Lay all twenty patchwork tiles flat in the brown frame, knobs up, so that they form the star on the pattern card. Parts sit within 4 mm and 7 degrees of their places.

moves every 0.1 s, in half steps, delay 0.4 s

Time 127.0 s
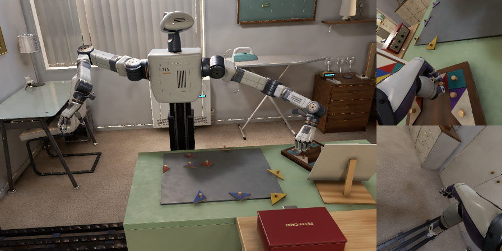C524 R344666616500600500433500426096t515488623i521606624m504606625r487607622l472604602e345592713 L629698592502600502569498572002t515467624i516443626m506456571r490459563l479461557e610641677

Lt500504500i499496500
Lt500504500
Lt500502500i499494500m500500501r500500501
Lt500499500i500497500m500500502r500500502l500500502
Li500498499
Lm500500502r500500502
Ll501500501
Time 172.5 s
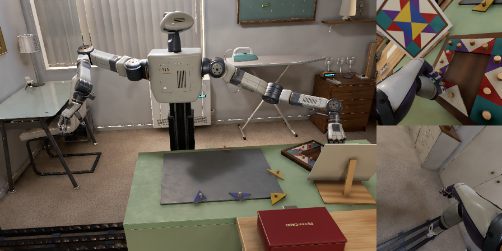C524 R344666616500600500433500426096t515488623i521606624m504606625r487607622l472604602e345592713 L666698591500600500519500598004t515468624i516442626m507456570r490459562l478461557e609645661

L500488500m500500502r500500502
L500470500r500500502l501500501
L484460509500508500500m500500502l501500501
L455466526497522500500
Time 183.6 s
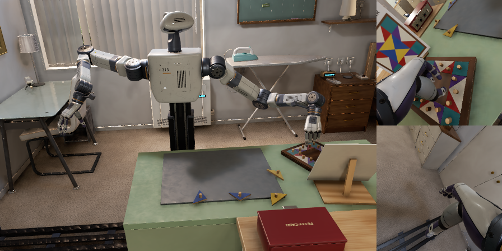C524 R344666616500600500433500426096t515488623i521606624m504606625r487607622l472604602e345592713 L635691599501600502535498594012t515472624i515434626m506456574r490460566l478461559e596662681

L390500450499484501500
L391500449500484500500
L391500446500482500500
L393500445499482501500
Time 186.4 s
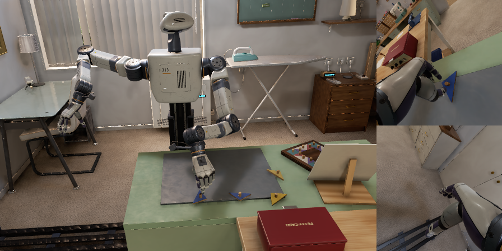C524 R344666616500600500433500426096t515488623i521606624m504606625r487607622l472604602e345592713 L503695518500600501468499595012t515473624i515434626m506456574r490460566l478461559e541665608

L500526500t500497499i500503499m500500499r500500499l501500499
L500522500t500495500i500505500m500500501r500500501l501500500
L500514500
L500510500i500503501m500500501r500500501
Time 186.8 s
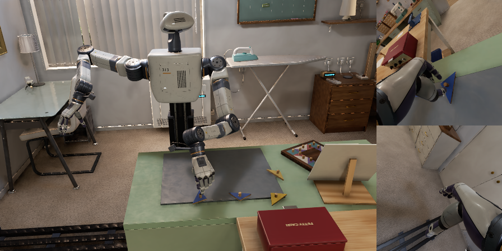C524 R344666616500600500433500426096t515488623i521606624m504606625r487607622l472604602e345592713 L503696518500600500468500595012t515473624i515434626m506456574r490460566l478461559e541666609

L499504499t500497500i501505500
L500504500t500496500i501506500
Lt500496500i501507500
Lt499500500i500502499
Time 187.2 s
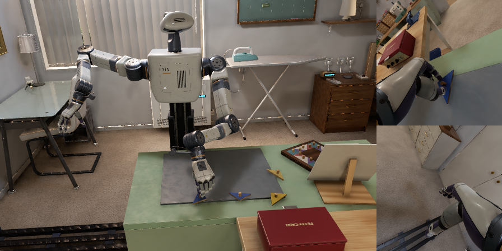C524 R344666616500600500433500426096t515488623i521606624m504606625r487607622l472604602e345592713 L503700518500600500468500595006t515468624i516439626m506456575r490460566l479461559e540666610

L500500500t500498499i500504498m500500498r500500499l500500499
Lm500500497r500500498l500500498
Lt501494499i501504499m500500497r500500497
L500488500t501495499m500500498
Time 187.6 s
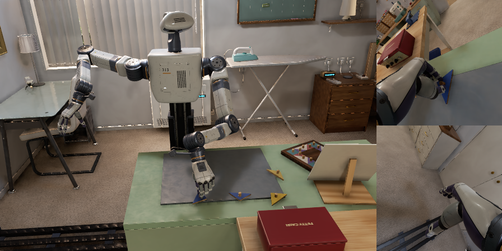C524 R344666616500600500433500426096t515488623i521606624m504606625r487607622l472604602e345592713 L503700518500600500468500595002t515466625i516442627m506456575r490460566l479461559e540667610

L500468500
L514452506
L536446518500498500500
L566454534500496500500
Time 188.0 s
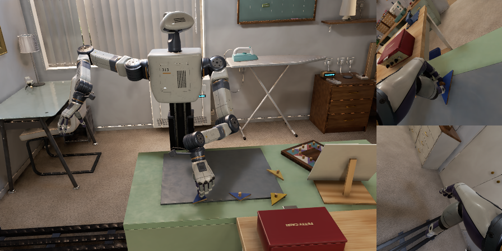C524 R344666616500600500433500426096t515488623i521606624m504606625r487607622l472604602e345592713 L503701518500600500468500595002t515466624i516443626m506456572r490460564l479461558e540666610

L589466545500492500500
L603484551500490500500
L607492553500488500500e581514548
L605498553501486499500
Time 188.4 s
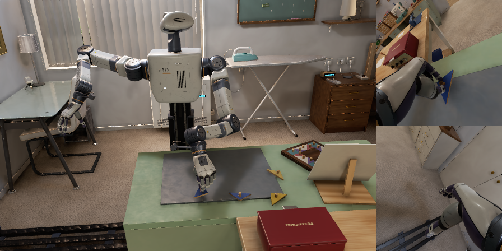C524 R344666616500600500433500426096t515488623i521606624m504606625r487607622l472604602e345592713 L507691520500600500467500594002t515466624i517443626m506456571r490460563l479461557e546666611

L606500554501482499500
L605502553501480501500
L606500554501478501500
L607500555501478499500
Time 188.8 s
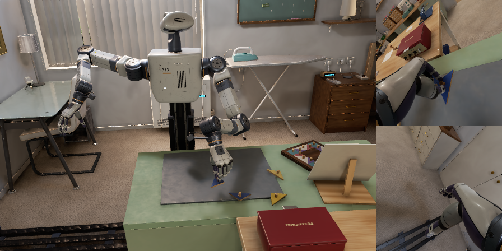C524 R344666616500600500433500426096t515488623i521606624m504606625r487607622l472604602e346592713 L525688529500600499462501592002t515466624i517443626m506456571r490460563l479461557e558669618

L607500555501476499500
L607500553500476500500e558490558
L605500553500474500500e555488558
L605500553501474499500e549486558
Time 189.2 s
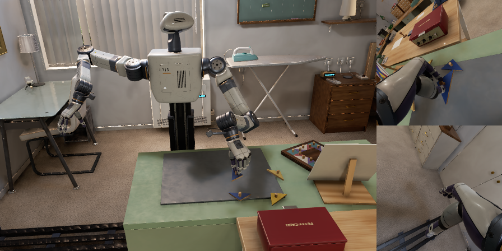C524 R344666616500600500433500426096t515488623i521606624m504606625r487607622l472604602e346592713 L548688541499600499448500585002t515466624i517443626m506456571r490460563l479461557e574671632

L605500553503474500500e544486558
L605500553500474500500
L605500553500476500500
L606500554501476499500
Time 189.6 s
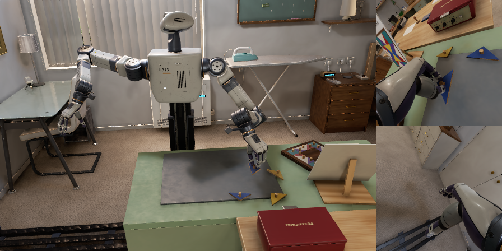C524 R344666616500600500433500426096t515488623i521606624m504606625r487607622l472604602e346592713 L570688552500600499434500575002t515466624i517443626m506456571r490460563l479461557e585669645

L606500554501478499500
L606502554500478500500
L606500554500480500500
L605500553501482499500
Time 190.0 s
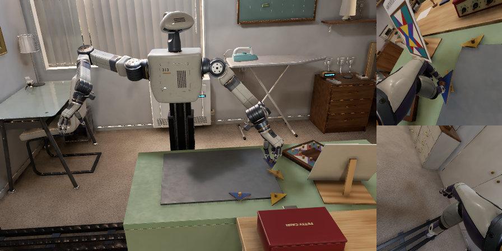C524 R344666616500600500433500426096t515488623i521606624m504606625r487607622l472604602e345592713 L589688561499600499423500564002t515466624i517443626m506456571r490460563l479461557e591667654

L606500554501482499500e518482546
L606502554500484500500e516482543
L602502552500488500500
L593508547501492499500
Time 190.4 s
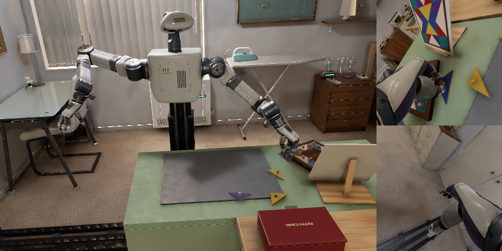C524 R344666616500600500433500426096t515488623i521606624m504606625r487607622l472604602e345592713 L613688574499600500414499551002t515466624i517443626m506456571r490460563l479461557e597663668

L578516539501494499500
L553526527
L525536512
L506534503
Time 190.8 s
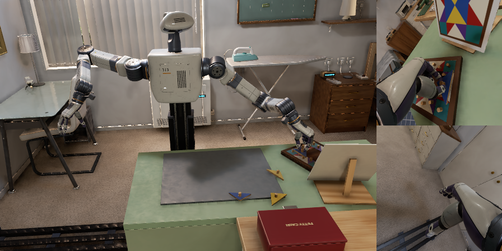C524 R344666616500600500433500426096t515488623i521606624m504606625r487607622l472604602e346592713 L634688585499600500409499542001t515466624i517443626m506456571r490460563l479461557e599660676

hold
L500504500499500499500
hold
hold
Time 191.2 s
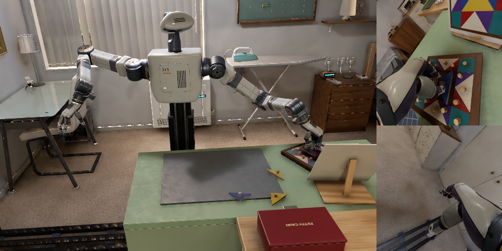C524 R344666616500600500433500426096t515488623i521606624m504606625r487607622l472604602e346592713 L643694589499600500408499540001t515466624i517443626m506456571r490460563l479461557e598661678

L500504500501500499500
L497508500
L497512500
L497512500
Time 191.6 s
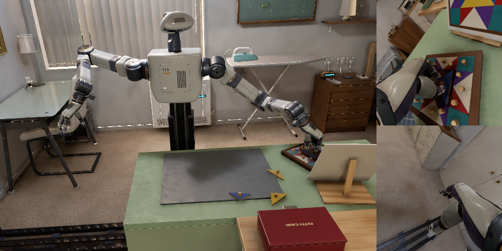C524 R344666616500600500433500426096t515488623i521606624m504606625r487607622l472604602e345592713 L643695589500600500408500540001t515466624i517443626m506456571r490460563l479461557e598662678

L499510499
L494506497
L493504496
L493502496
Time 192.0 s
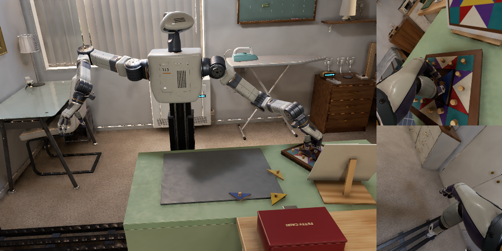C524 R344666616500600500433500426096t515488623i521606624m504606625r487607622l472604602e345592713 L643697589500600501408500540001t515466624i517443626m506456571r490460563l479461557e597662678

hold
L497502500
hold
L499502499
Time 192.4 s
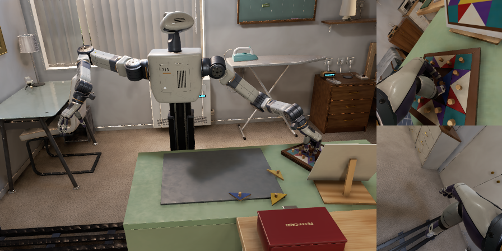C524 R344666616500600500433500426096t515488623i521606624m504606625r487607622l472604602e345592713 L642698589500600501408500540001t515466624i517443626m506456571r490460563l479461557e597663678

hold
hold
L500500500
Lt501498500i500503500
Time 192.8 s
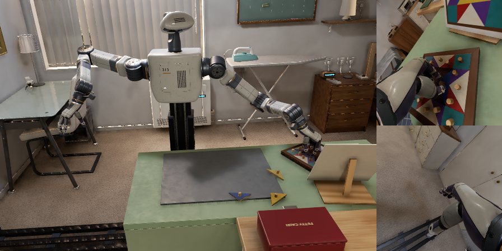C524 R344666616500600500433500426096t515488623i521606624m504606625r487607622l472604602e345592713 L641699588500600500408500540001t515466624i517443626m506456571r490460563l479461557e596663678

Lt499500500i500499500
Lt500502500i500498500
Lt500504500i500496500
Li500496500
Lt500502500i499496500m500500501r500500501
Lm500500502r500500502l500500501
Li499499499l500500502
Lm500500502
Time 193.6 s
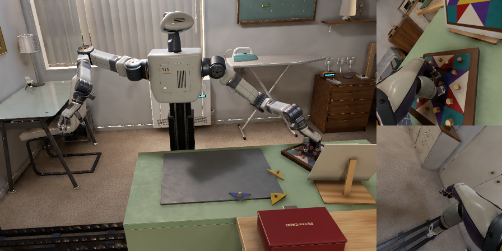C524 R344666616500600500433500426096t515488623i521606624m504606625r487607622l472604602e345592713 L641699588500600500408500540005t515468624i516440626m506456571r490460563l479461557e596663678

Lr500500501
L500490500
L500470500
L485458490501500501500e514484489
L457464472501500504500e512488475
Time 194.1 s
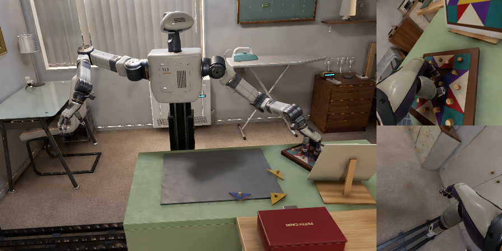C524 R344666616500600500433500426096t515488623i521606624m504606625r487607622l472604602e345592713 L641699588500600501408500540008t515469624i516438625m506456574r490460565l479461559e596663678

L429476451501502507500t500503500i499496500
L413488439501506510500
L406494435501508513500
L404498436498510516500i500499500
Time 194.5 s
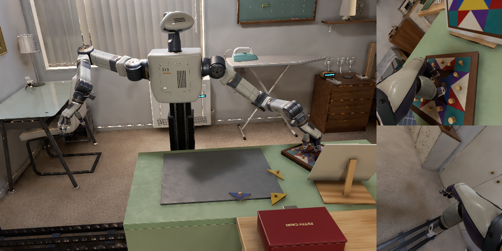C524 R344666616500600500433500426096t515488623i521606624m504606625r487607622l472604602e345592713 L638692586499600501408499540008t515470624i516437625m506456574r490460566l479461559e598661676

L404500436497510517500
L407504439498510518500
L415510442500508517500
L427516448500508514500
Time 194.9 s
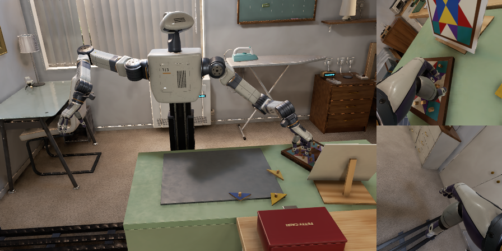C524 R344666616500600500433500426096t515488623i521606624m504606625r487607622l472604602e345592713 L622690575493600501410493543012t515472624i515434625m506456574r490460566l479461559e598662668

L443520460498506513500
L463524475498506510500
L478522485
hold
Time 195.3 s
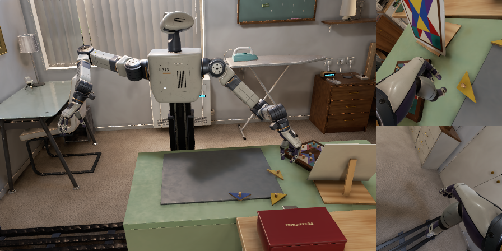C524 R344666616500600500433500426096t515488623i521606624m504606625r487607622l472604602e345592713 L601692562480598501415482550012t515472624i515434625m506456574r490460566l479461559e591666653

hold
hold
L496512501
L494522500497500500500t500499500
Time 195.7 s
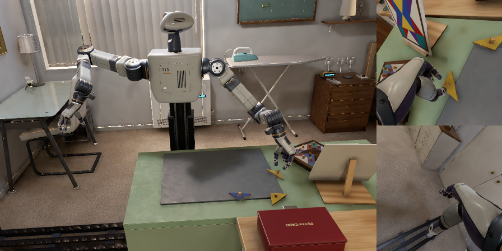C524 R344666616500600500433500426096t515488623i521606624m504606625r487607622l472604602e345592713 L596696558476597501417479552012t515472624i515434625m506456574r490460566l479461559e588668650

L493526501t500497500i500502500m500500499r500500499l500500499
L497520500t500495500i500504500m500501500r499500500l500500501
L497514500t500495500i500504500
L497510500t500495500i500504500m500500501r500500501l500500501
L497506500t500496500i500504500
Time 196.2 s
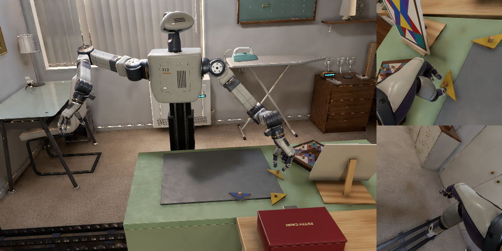C524 R344666616500600500433500426096t515488623i521606624m504606625r487607622l472604602e345592713 L595699558476597500417480552012t515472624i515434625m506456574r490460566l479461559e587670652

Lt500496500i500504500
L500502500t500496500i501505500
Lt500499499i500502499
Lt500498499i500503499m500500498r500500498l500500498
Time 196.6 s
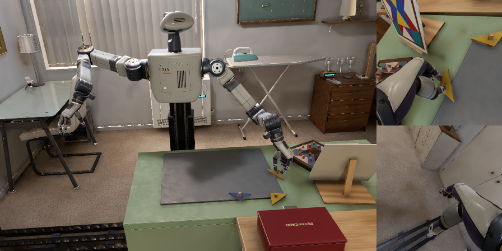C524 R344666616500600500433500426096t515488623i521606624m504606625r487607622l472604602e345592713 L594701558476597500417480552004t515466624i515439625m506457574r490460566l478461560e587670652

Li500502499m500500497r500500497
Lt500496499l501500498
L500490500m500500497l501500498
L500470500e513488493
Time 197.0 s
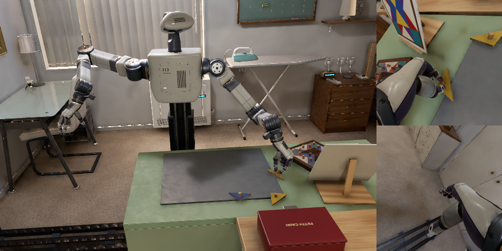C524 R344666616500600500433500426096t515488623i521606624m504606625r487607622l472604602e345592713 L594701558476597500417480552001t515465625i516441626m506456575r490460566l478461560e587671652

L506456500499508499500
L513456502494522497500
L527464505493534496500
L539472507492540494500
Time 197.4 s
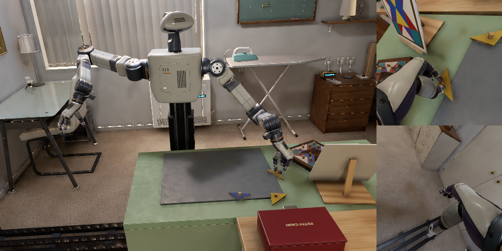C524 R344666616500600500433500426096t515488623i521606624m504606625r487607622l472604602e345592713 L594700558476597500417480552001t515464624i516441625m507456571r490460563l479461557e587670652

L548476510492540494500
L552482511493540496500
L556486516493540496500
L558490517493540496500
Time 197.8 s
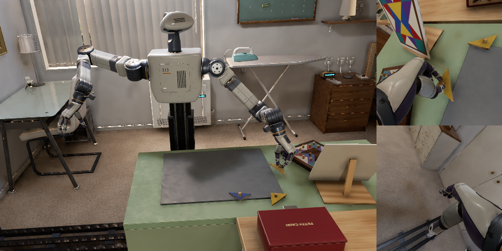C524 R344666616500600500433500426096t515488623i521606624m504606625r487607622l472604602e346592713 L598692559479598501427484566001t515464624i516441625m507456570r490460563l479461557e593665656

L556492521492540494500
L555494523493540496500
L553496527493540496500
L553498530493540496500
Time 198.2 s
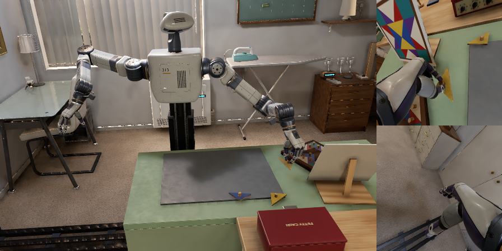C524 R344666616500600500433500426096t515488623i521606624m504606625r487607622l472604602e346592713 L608689561482598501447490584001t515464624i516441625m507456570r490460563l479461557e599660662

L550500533495540494500
L549502534495540494500
L547500538495540494500
L544500541496540496500
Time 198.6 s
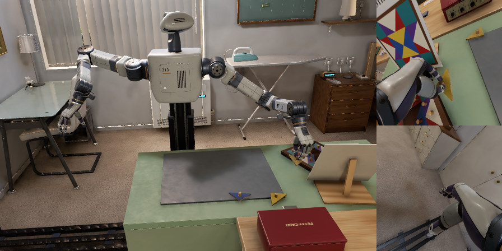C524 R344666616500600500433500426096t515488623i521606624m504606625r487607622l472604602e346592713 L618688565485599501469494595001t515464624i516441625m507456570r490460563l479461557e602656667

L543500542497542494500
L538502544497542494500
L535500546497540494500t501497499i500503499r500499499
L534500548499540496500
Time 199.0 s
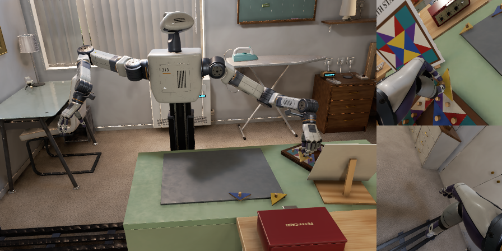C524 R344666616500600500433500426096t515488623i521606624m504606625r487607622l472604602e346592713 L629688573490599500500500600001t515464624i516441625m507456570r490460563l479461557e605653671

L533502549500542494500
L530504549500542494500
L526504547500540494500
L521504546499540496500
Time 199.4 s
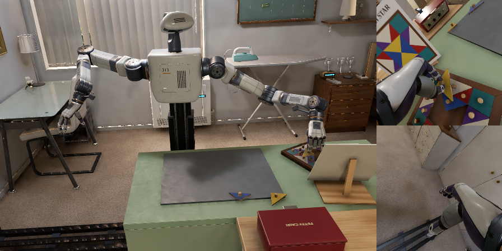C524 R344666616500600500433500426096t515488623i521606624m504606625r487607622l472604602e346592713 L636688581493600500525501597001t515464624i516441625m507456570r490460563l479461557e606651672

L517508542499540496500
L515512536500538494500
L509522524502530496500
L504534510
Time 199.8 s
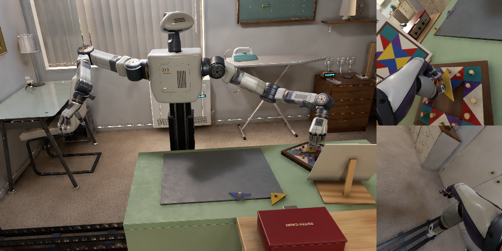C524 R344666616500600500433500426096t515488623i521606624m504606625r487607622l472604602e346592713 L643689592497600501554500584001t515464624i516441625m507456570r490459562l479461557e608646671

L501532501
hold
L500504500
hold
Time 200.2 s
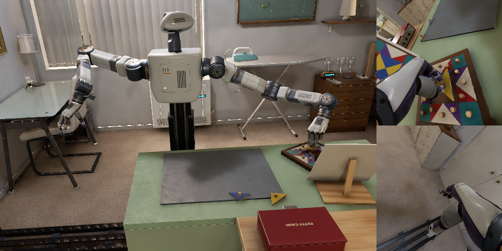C524 R344666616500600500433500426096t515488623i521606624m504606625r487607622l472604602e346592713 L645691598501600501571499570001t515464624i516441625m507456570r490459562l479461557e609644670

hold
L500500500501504501500
L499500501501508504500
L500502500
L500506500
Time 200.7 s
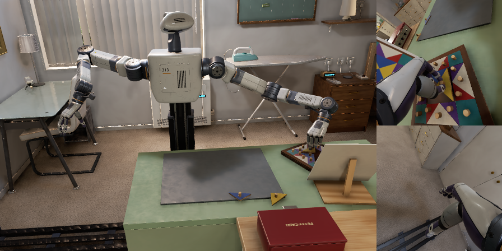C524 R344666616500600500433500426096t515488623i521606624m504606625r487607622l472604602e346592713 L646695599501600501572499569001t515464624i516441625m507456570r490459562l479461557e609645669

L500508500
L497512500
L496510501
L496508501
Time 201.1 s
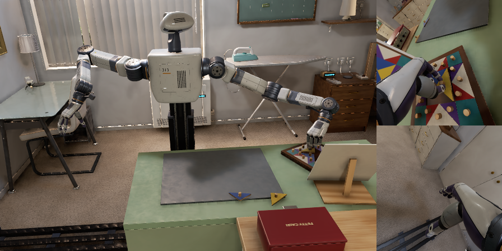C524 R344666616500600500433500426096t515488623i521606624m504606625r487607622l472604602e346592713 L645696599499600502575500566001t515464624i516441625m507456570r490459562l479461557e609644667

hold
L499504501
hold
hold
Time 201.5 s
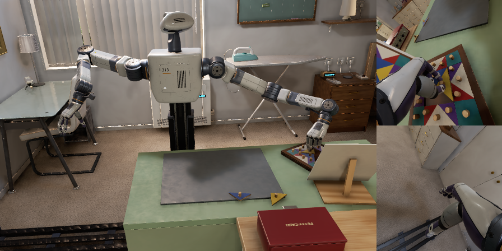C524 R344666616500600500433500426096t515488623i521606624m504606625r487607622l472604602e346592713 L645698599499600502575500566001t515464624i516441625m507456570r490459562l479461557e609645667

hold
Lt500499500i500501500
Lt500499500i500500501
Lt500502500i500498500
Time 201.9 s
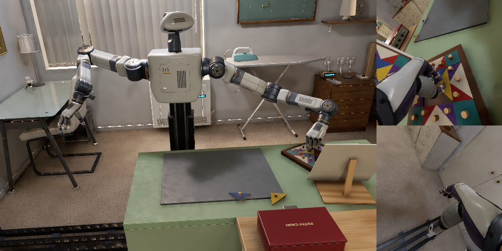C524 R344666616500600500433500426096t515488623i521606624m504606625r487607622l472604602e346592713 L645698599499600502575500566001t515464624i516441625m507456570r490459562l479461557e609645667

Lt500503500i500497500
Li500498499
Lm500500501
Lt500501500m500500502r500500502l500500502
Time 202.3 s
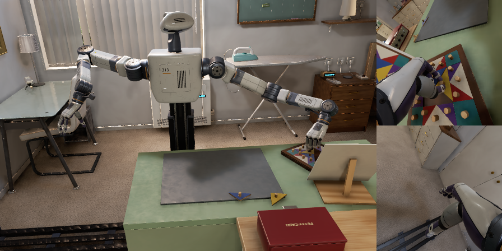C524 R344666616500600500433500426096t515488623i521606624m504606625r487607622l472604602e346592713 L645698599499600502575500566002t515465624i516440626m507456570r490459562l479461557e609646667

Lt500501500
L499490499m500500502
L499472499t500501500m500500502r500500502l500500501
L485460490l500500501
L461466473500498500500r500501501
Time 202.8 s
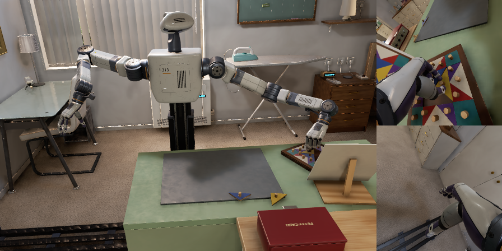C524 R344666616500600500433500426096t515488623i521606624m504606625r487607622l472604602e346592713 L645698599499600502575500566006t515468624i516438625m507456572r491459564l479461558e609646667

L435478454503494500500t500504500i499496500
L418488440503488500500e490518504
L411494430503484500500
L413498425503482500500
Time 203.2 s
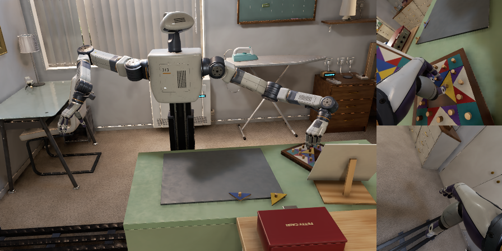C524 R344666616500600500433500426096t515488623i521606624m504606625r487607622l472604602e346592713 L641692597499600502574499567007t515469624i516438625m507456574r491459566l479461559e609645669

L415500421503478500500
L419500420503474500500
L422500417504472499500
L425500414504472499500
